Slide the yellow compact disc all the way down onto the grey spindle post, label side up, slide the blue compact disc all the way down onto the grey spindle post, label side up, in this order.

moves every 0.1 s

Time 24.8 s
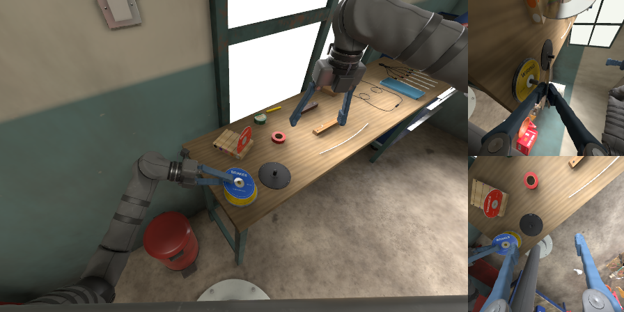C550 R562589362500600500600500504124e626542310 L502636342593535506535406499000e422635260

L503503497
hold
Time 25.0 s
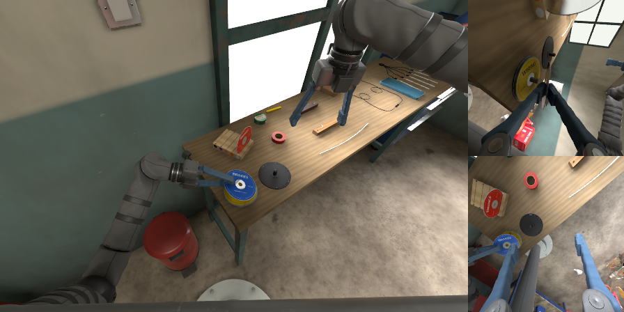C550 R562589362500600500600500504124e626542310 L503637341594534504534406501000e422635260

hold
hold
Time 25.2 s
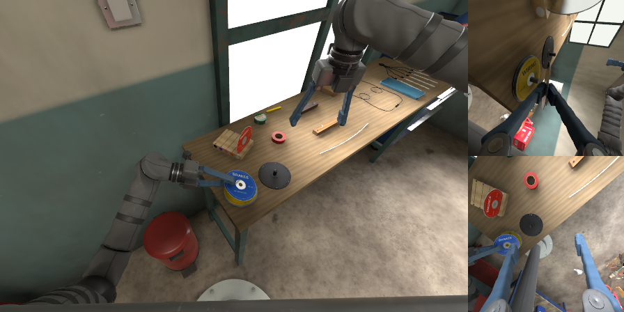C550 R562589362500600500600500504124e626542310 L503637341594534503534406501000e422635260

L500505501
L501510502
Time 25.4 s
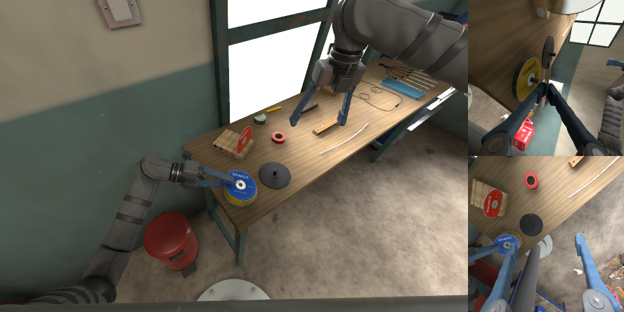C550 R562589362500600500600500504124e626542310 L503638341594534503534406501000e422635260

L501513503
L501513502
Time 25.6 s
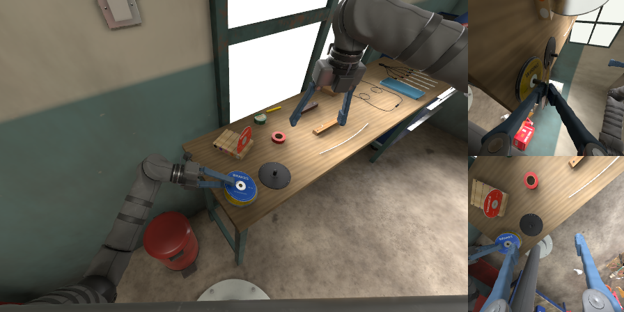C550 R562589362500600500600500503124e626542310 L503640342594534503534406501000e422635260

L500512501
L500512500
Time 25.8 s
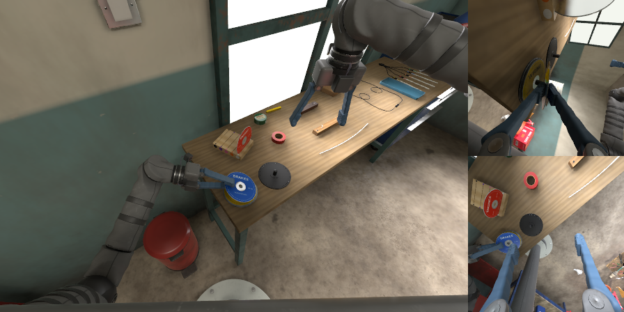C550 R562589362500600500600500503124e626542310 L503642342594534503534406501000e422635260

L499512500
L499512500500500500510
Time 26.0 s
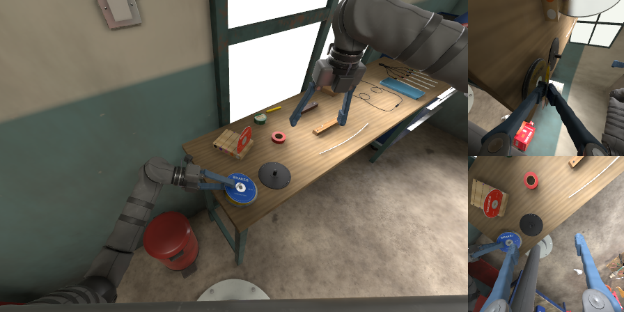C550 R562589362500600500600500503124e626542310 L503644342594534503534406501000e422635260

L499509500
hold
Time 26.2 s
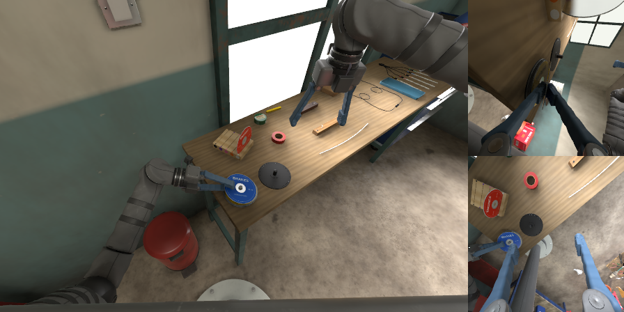C550 R562589362500600500600500503124e626542310 L503645342594534503534406501000e422635259

L499503500
L500502500500500501505
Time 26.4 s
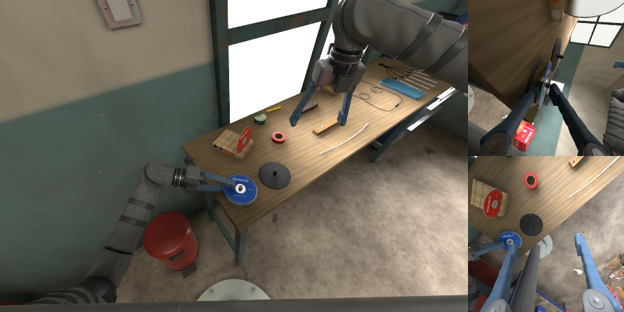C550 R562589362500600500600500503124e626542310 L503645342594534503534406501016e422635259

L500501500500500500494e503501500
Le503501500
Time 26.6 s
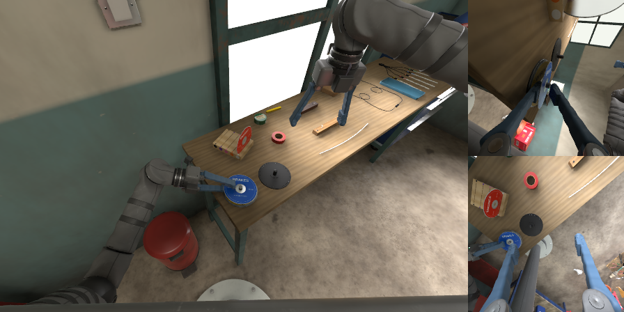C550 R562589362500600500600500503124e626542310 L503646342594534503534406501015e422635259

L500501500500500500500
hold
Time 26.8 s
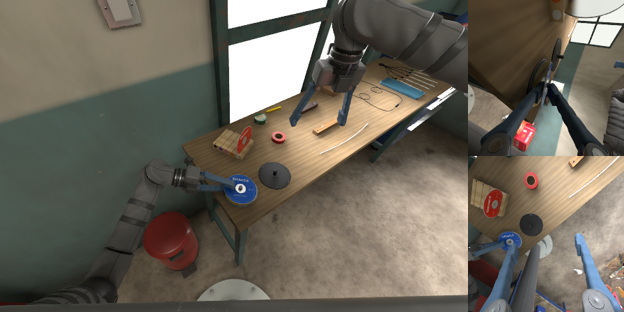C550 R562589362500600500600500503124e626542310 L503646342594534503534406501007e423635259

hold
hold
L491499500
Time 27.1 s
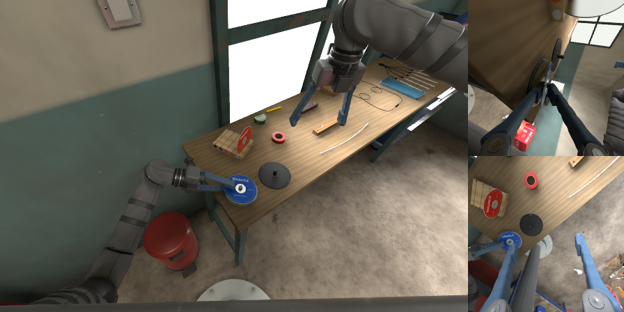C550 R562589362500600500600500503124e626542310 L503646342594534503534406501007e423635259

L482499500
L472499500
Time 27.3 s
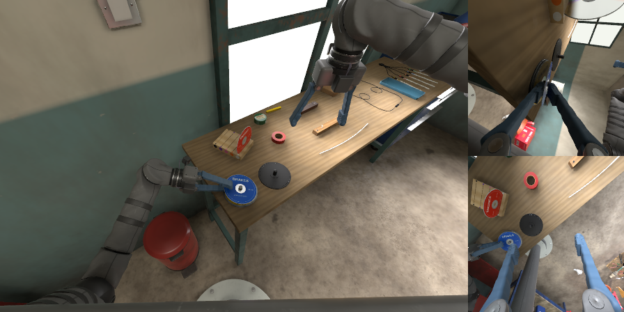C550 R562589362500600500600500504124e626542310 L500646342594534503534406501007e422635259

L466498499
L464489499e479494497
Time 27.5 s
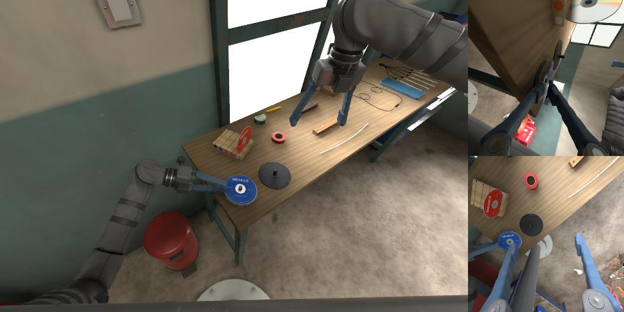C550 R562589362500600500600500503124e626542310 L495645342594534503534406501007e418634258

L464478499
L466466499
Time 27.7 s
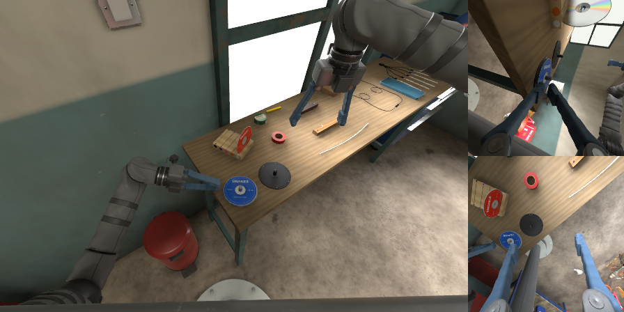C550 R562589362500600500600500503124e626542310 L489642341594534504534406501007e415633258

L468460500
L474463500
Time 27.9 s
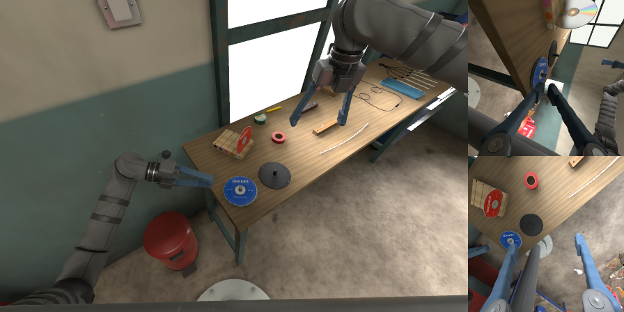C550 R562589362500600500600500504124e626542310 L484635341594534504534406501007e411632258

L481471499
L489482499
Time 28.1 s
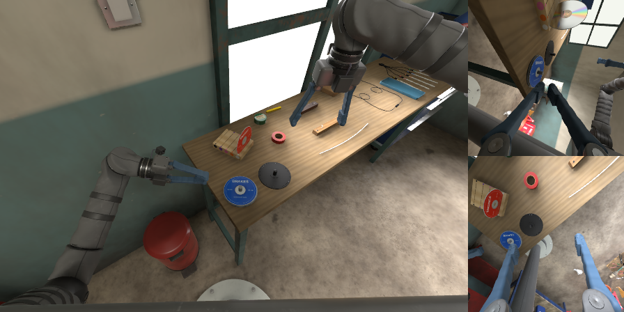C550 R562589362500600500600500503124e626542310 L481632341594534504534406501007e408630259

hold
L498496500
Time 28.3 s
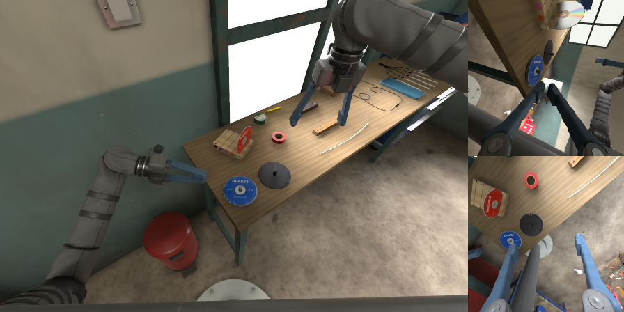C550 R562589362500600500600500503124e626542310 L480630341594534504534406501007e407630259

hold
hold
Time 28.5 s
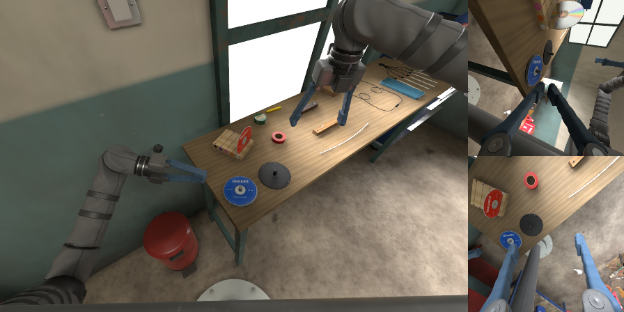C550 R562589362500600500600500503124e626542310 L480629341594534503534406501007e407629259

hold
hold
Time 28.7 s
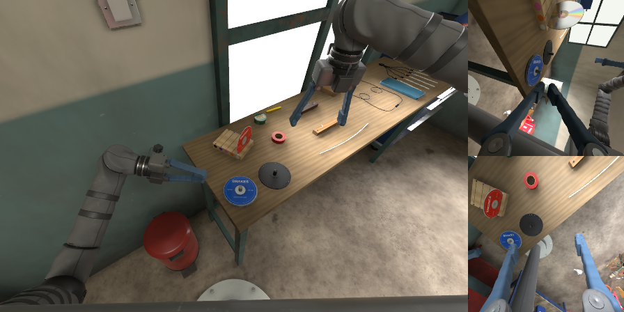C550 R562589362500600500600500503124e626542310 L480629341594534503534406501007e407629259

hold
hold
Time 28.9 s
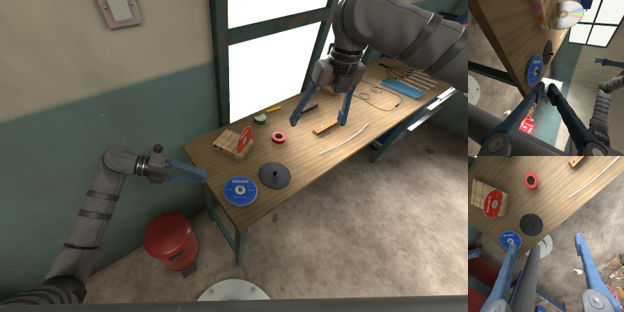C550 R562589362500600500600500503124e626542310 L480629341594534503534406501007e407629259

hold
hold
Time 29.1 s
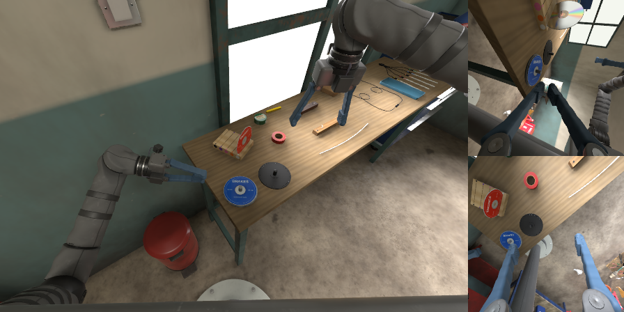C550 R562589362500600500600500504124e626542310 L480629341594534503534406501007e407629259

done
